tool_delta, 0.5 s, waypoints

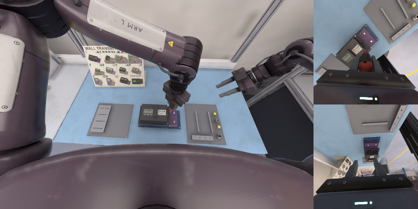R 323 428 324, -67 75 0, -1 -1 -100, 48. L 78 445 255, 0 100 0, 63 0 -78, 33. Base. Head 0 60. Camera 691, 0 87 49, 100 0 0

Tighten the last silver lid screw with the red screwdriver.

R500500500 L518480500500500374467 B500500500
